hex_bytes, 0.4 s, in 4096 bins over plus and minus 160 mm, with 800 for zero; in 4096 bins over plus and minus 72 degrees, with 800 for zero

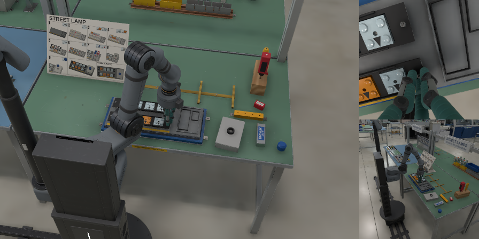R -3 1387 1176, 0 100 0, 95 0 32, 8. Base. Camera 1453, 3 76 65, 100 -3 0

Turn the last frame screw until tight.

8077F5804806803B89D27800800800
